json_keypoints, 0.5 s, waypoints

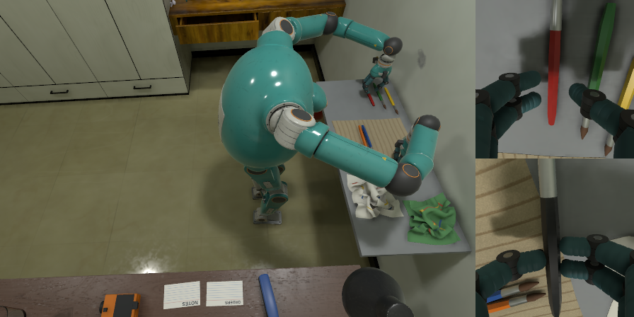R 488 -182 871, -1 -1 -100, -27 -96 1, 10, tips 0 -16 129, 12 12 130, -12 11 131. L 509 231 876, 1 -2 -100, 100 5 1, 26, tips 0 22 145, 12 -21 147, -12 -21 146. Base. Camera -124 -741 1840, -3 53 -85, 100 -2 -5
{"right": {"points": [489.1, -181.4, 991.0, 492.4, -167.5, 870.9, 484.3, -196.5, 871.1], "thumb": [0.0, -15.6, 128.8], "index": [11.5, 11.7, 130.4], "middle": [-11.5, 11.4, 130.7]}, "left": {"points": [507.7, 233.2, 995.5, 531.7, 231.7, 875.7, 485.7, 229.6, 875.4], "thumb": [0.0, 22.4, 145.4], "index": [11.5, -21.0, 146.5], "middle": [-11.5, -20.5, 146.3]}, "base": [0.0, 0.0, 0.000]}

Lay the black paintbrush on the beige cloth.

{"right": {"points": [440.8, -113.2, 992.2, 448.1, -107.2, 872.2, 432.7, -120.0, 872.3], "thumb": [0.0, -12.4, 127.3], "index": [11.5, 9.5, 129.4], "middle": [-11.5, 8.7, 129.6]}, "left": {"points": [507.6, 233.1, 995.4, 531.8, 231.6, 875.6, 485.5, 229.5, 875.3], "thumb": [0.0, 22.8, 145.8], "index": [11.5, -21.1, 146.2], "middle": [-11.5, -20.9, 146.4]}}
